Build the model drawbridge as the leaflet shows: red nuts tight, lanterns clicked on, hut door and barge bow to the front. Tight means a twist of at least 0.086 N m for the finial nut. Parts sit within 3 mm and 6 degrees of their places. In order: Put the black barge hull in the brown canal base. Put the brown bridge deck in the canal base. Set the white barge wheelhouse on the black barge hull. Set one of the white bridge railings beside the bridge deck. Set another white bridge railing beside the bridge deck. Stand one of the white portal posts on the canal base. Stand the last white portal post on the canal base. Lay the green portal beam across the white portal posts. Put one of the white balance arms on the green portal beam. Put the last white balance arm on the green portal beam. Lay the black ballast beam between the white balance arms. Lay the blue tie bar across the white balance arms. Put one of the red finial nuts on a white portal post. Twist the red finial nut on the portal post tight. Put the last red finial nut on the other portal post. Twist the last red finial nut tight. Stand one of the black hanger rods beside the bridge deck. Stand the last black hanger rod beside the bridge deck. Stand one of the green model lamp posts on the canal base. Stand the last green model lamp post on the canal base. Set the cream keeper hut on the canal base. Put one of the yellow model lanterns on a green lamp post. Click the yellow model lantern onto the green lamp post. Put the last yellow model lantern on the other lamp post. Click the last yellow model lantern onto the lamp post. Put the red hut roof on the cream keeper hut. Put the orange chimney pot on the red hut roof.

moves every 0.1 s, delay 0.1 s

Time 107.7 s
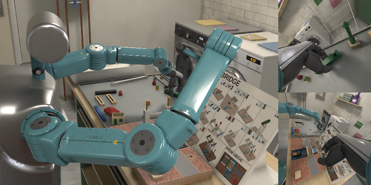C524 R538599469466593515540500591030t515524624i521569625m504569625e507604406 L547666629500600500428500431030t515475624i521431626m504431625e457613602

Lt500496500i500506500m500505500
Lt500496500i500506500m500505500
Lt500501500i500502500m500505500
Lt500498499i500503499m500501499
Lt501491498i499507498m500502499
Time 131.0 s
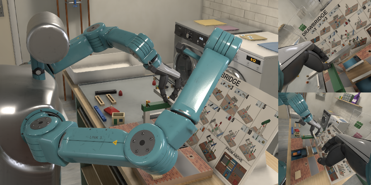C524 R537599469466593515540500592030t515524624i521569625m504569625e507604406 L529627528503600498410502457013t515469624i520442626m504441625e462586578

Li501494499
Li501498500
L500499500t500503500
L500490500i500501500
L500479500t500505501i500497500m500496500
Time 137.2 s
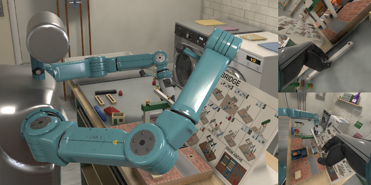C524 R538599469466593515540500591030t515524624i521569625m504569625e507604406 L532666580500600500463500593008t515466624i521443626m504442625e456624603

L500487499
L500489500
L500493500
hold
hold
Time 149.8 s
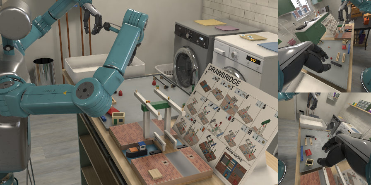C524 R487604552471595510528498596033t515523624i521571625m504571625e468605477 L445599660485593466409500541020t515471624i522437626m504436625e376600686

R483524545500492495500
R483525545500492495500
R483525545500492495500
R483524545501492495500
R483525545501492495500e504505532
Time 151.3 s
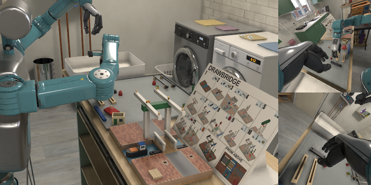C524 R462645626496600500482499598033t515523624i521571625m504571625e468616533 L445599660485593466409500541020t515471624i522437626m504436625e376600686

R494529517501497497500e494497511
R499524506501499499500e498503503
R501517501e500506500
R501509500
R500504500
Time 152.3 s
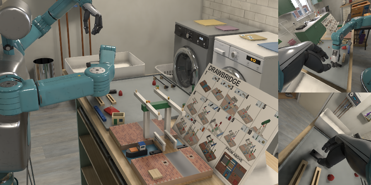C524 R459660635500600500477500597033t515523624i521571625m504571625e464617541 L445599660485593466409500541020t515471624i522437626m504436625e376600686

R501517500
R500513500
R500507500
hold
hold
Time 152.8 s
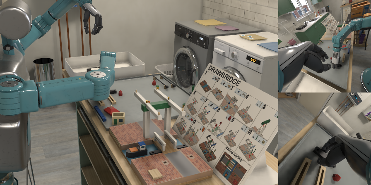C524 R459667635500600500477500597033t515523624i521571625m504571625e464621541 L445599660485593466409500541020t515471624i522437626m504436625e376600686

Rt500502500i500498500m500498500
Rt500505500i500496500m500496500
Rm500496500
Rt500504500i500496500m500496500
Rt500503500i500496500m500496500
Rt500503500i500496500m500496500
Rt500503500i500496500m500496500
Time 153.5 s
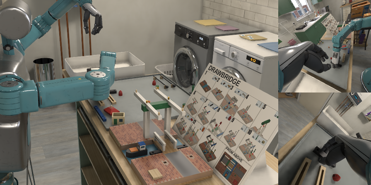C524 R459667635500600500477500597023t515528624i521566625m504565625e464621541 L445599660485593466409500541020t515471624i522437626m504436625e376600686

Rt500504500i500496500m500496500
Rt500501500i500496500m500495500
Ri501500500m499500500
Rt501507498i500497499m500499499
Rt501515496i500493497m500497498
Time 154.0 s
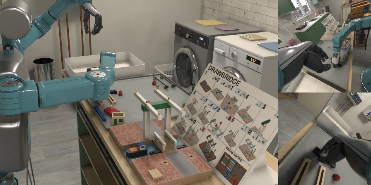C524 R459666635500600500477500597018t515529625i521561625m504561626e464621541 L445599660485593466409500541020t515471624i522437626m504436625e376600686

R500499500t502519494i499489496m501494497
R500495500t501517495
R500490500m500494498
R500487500
R500488500
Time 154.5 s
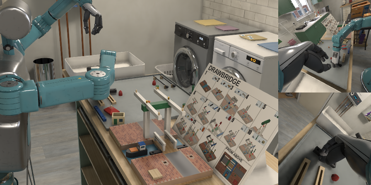C524 R459664635500600500477500597015t515531624i521561625m504561625e464620541 L445599660485593466409500541020t515471624i522437626m504436625e376600686

R500493500
hold
hold
hold
hold
R502488496
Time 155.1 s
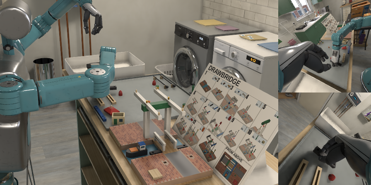C524 R459661635500600500477500597015t515531624i521561625m504561625e464618541 L445599660485593466409500541020t515471624i522437626m504436625e376600686

R505476491
R512472477500499500500e511484479
R519475464500497500500e516487467
R525476457501497500500e516492461
R525477455500497500500e513494460
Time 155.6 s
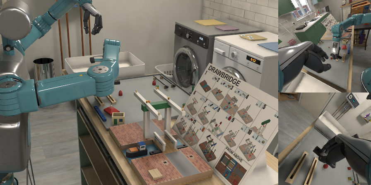C524 R465649623500600501475499597015t515531624i521561625m504561625e468613532 L445599660485593466409500541020t515471624i522437626m504436625e376600686

R525478454500497500500e511494462
R525479455500497501500e508495463
R526478455500498501500
R525478454500497500500
R525479454499497500500
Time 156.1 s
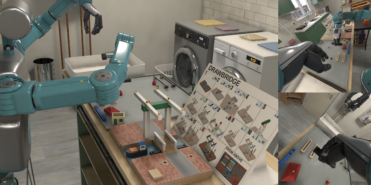C524 R478637598500600502470498595015t515531624i521561625m504561625e473610511 L445599660485593466409500541020t515471624i522437626m504436625e376600686

R526479455499497500500
R526478455500497500500e498492472
R525477454500497501500
R525478454
R525478455500498500500
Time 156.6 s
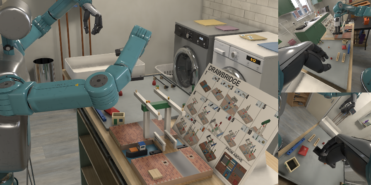C524 R491625573500600502465498594015t515531624i521561625m504561625e473607495 L445599660485593466409500541020t515471624i522437626m504436625e376600686

R525478455500497500500
R524480456500497500500
R522488461499498500500e497490492
R519497467499498500500e497494492
R511507481
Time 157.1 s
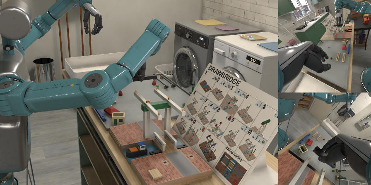C524 R503616550499600503461497592015t515531624i521561625m504561625e471603488 L445599660485593466409500541020t515471624i522437626m504436625e376600686

R504515494
R501514500
R500509501
R499505500
R500502500
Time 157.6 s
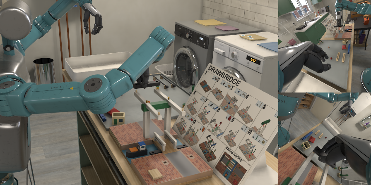C524 R505621547500600503460498592015t515531624i521561625m504561625e471606485 L445599660485593466409500541020t515471624i522437626m504436625e377600686

hold
hold
hold
R500501500499500499500
R500503500498500499500
R499504500498500499500t500516494m501493497
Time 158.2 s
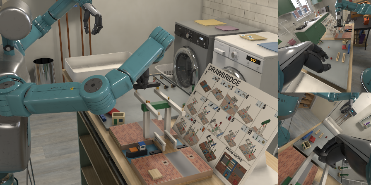C524 R505622547500600501460499592015t515531624i521561625m504561625e471606484 L445599660485593466409500541020t515471624i522437626m504436625e377600686

R499505500
R500506500
R501506500
R500505500
R500504500
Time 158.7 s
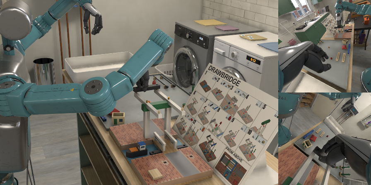C524 R505625547501600500460500592015t515531623i521561625m505561625e471607484 L445599660485593466409500541020t515471624i522437626m504436625e377600686

hold
hold
hold
hold
hold
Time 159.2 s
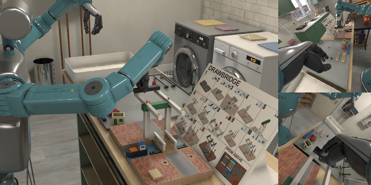C524 R505626547501600500460500592015t515531623i521561625m505561625e471608484 L445599660485593466409500541020t515471624i522437626m504436625e377600686

R500497500
R500493500
R500491500
R500492500
R500495500
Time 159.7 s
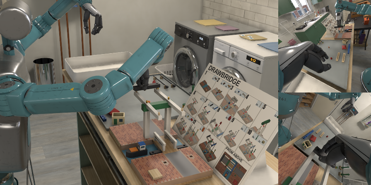C524 R505623547501600500460500592015t515531623i521561625m505561625e471607484 L445599660485593466409500541020t515471624i522437626m504436625e377600686

hold
hold
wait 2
R500501500501500500500
R500502500502501501500
R500503499
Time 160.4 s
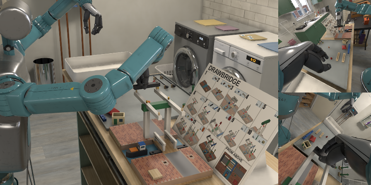C524 R505622547501600501460499592015t515531623i521561625m505561625e471606485 L445599660485593466409500541020t515471624i522437626m504436625e377600686

R501505499
R500506500
R500506500
R500505500t501516496
R500504500
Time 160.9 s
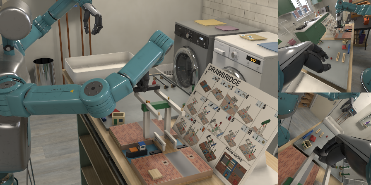C524 R505625546500600502461498592015t515531623i521561625m505561625e471608483 L445599660485593466409500541020t515471624i522437626m504436625e377600686

hold
hold
hold
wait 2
L502493494501501499500t500505500i499494499m500494500
R499500501500501500500t501513496i500492498m500495498 L505488486502503499500t500511500i499488499m500488500
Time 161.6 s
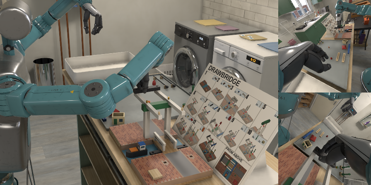C524 R505626547500600502461498592015t515531624i521561625m505561625e471609483 L445599660485593466409500541020t515471624i522437626m504436625e377600686

Rt500504499i500497499m500498499 L510502473503505498500t500516500i500484500m500485500
Rt500499500i500501500m500501500 L514520463504507497500t500518500i500482500m500484500
Rt500499500i500501500m500501500 L516529459504508496500t500515500i500486500m500486500
Rt500499500i500502500m500502500 L516530458504508496500i500491500e511508498
Rt500498500i500502500m500502500 L515531458504508496500m500495500e514506496
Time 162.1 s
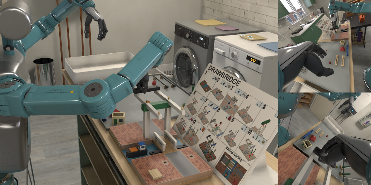C524 R505626547500600502462498592018t515529624i521562625m504563625e471609483 L450604645486595473413501550061t515491624i521415625m504416625e382602685

Rt500497500i500503500m500503500 L515530458504508496500e518507494
Rm500503500 L515530458504508496500e519508493
L516531458504508496500e522509491
Ri500501500 L516531458505508496500e523507489
Ri500501500m500501500 L515530458505508496500
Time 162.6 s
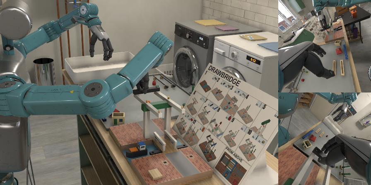C524 R505626547500600502462498592025t514526624i521566625m504566625e471609483 L459621622489598483422502563069t515495624i521411626m504411625e392606681

Ri500501500 L515530458504508496500
R500498500t501498500i500503500m500503500 L515530458504508496500
R500488500t501497500i500504500m500503500 L515530459504508496500
R500478499500501500500 L515530459504508496500
R498475496500505502500e498485501 L515530459504508496500e526506474
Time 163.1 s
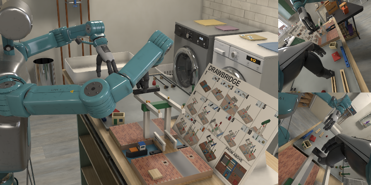C524 R505624547500600502462498592029t515525624i521569625m504569625e471608483 L467637599494600493433501574069t515495624i521411626m504411625e407610671

R497478493500509505500e496487495 L515530461504508496500
R495482490500513507500 L510531471503505497500
R494486489500516508500 L505532485502503498500
R493486489500517508500 L503526495
R493486488499517509500 L501518499
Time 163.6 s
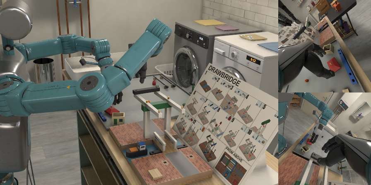C524 R503613543491600503481495598032t515523624i521570625m504570625e469603480 L473654582499600500442499582069t515495624i521411626m504411625e417615659

R493487488499516509500 L500510500
R494487488500516509500
R494487488500517509500
R493487487500517508500
R493487487500517508500
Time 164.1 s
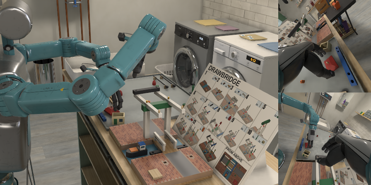C524 R498605537476597508513496599032t515523624i521570625m504570625e465601472 L473659582500600500442500582069t515495624i521411626m504411625e417618659

R494487488499516508500
R495489490499513507500
R496493493500510506500e493495491 Le500501500
R497496496
hold
